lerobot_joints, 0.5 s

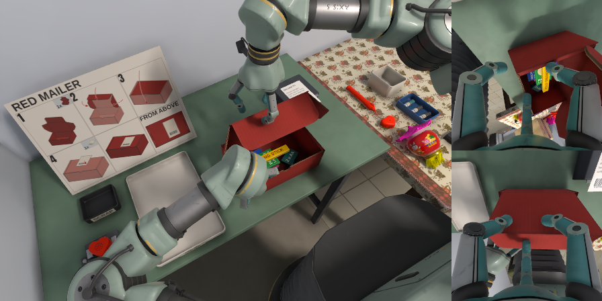R joints 118 -4 -99 58 -99 114 -36, 529 73 231, 2 3 -100, -51 -86 -4, 55, tips 0 -36 147, 31 18 146, -30 17 145. L joints 87 50 -76 133 -129 99 70, 430 147 91, 29 -27 -92, 93 32 20, 74, tips 0 44 147, 39 -23 147, -40 -22 147. Torso joints 239. Base. Camera 163 302 707, 52 -19 -83, -45 -89 -8
{"right_j1.pos": 117.6, "right_j2.pos": -3.6, "right_j3.pos": -99.5, "right_j4.pos": 58.3, "right_j5.pos": -98.8, "right_j6.pos": 113.9, "right_j7.pos": -36.0, "right_grip.pos": 39, "right_thumb_x.pos": 0.0, "right_thumb_y.pos": -36.2, "right_thumb_z.pos": 146.9, "right_index_x.pos": 31.4, "right_index_y.pos": 18.3, "right_index_z.pos": 146.3, "right_middle_x.pos": -30.2, "right_middle_y.pos": 16.7, "right_middle_z.pos": 145.2, "left_j1.pos": 86.9, "left_j2.pos": 49.8, "left_j3.pos": -76.0, "left_j4.pos": 133.2, "left_j5.pos": -129.3, "left_j6.pos": 99.0, "left_j7.pos": 70.0, "left_grip.pos": 52, "left_thumb_x.pos": 0.0, "left_thumb_y.pos": 44.2, "left_thumb_z.pos": 146.8, "left_index_x.pos": 38.9, "left_index_y.pos": -22.6, "left_index_z.pos": 146.7, "left_middle_x.pos": -39.6, "left_middle_y.pos": -22.0, "left_middle_z.pos": 146.7, "t1.pos": 239.1, "forward.pos": 0.0, "left.pos": 0.0, "turn_left.pos": 0.0}

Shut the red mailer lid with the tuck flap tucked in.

{"right_j1.pos": 115.5, "right_j2.pos": -3.0, "right_j3.pos": -100.0, "right_j4.pos": 63.2, "right_j5.pos": -102.4, "right_j6.pos": 107.9, "right_j7.pos": -29.5, "right_grip.pos": 28, "right_thumb_x.pos": 0.0, "right_thumb_y.pos": -28.8, "right_thumb_z.pos": 144.9, "right_index_x.pos": 23.8, "right_index_y.pos": 13.8, "right_index_z.pos": 144.5, "right_middle_x.pos": -23.6, "right_middle_y.pos": 13.9, "right_middle_z.pos": 144.5, "left_j1.pos": 86.4, "left_j2.pos": 49.4, "left_j3.pos": -76.6, "left_j4.pos": 132.4, "left_j5.pos": -129.1, "left_j6.pos": 99.1, "left_j7.pos": 69.6, "left_grip.pos": 53, "left_thumb_x.pos": 0.0, "left_thumb_y.pos": 45.6, "left_thumb_z.pos": 147.5, "left_index_x.pos": 39.1, "left_index_y.pos": -22.9, "left_index_z.pos": 146.8, "left_middle_x.pos": -36.5, "left_middle_y.pos": -25.9, "left_middle_z.pos": 146.5, "t1.pos": 238.7, "forward.pos": 0.0, "left.pos": 0.1, "turn_left.pos": 0.0}
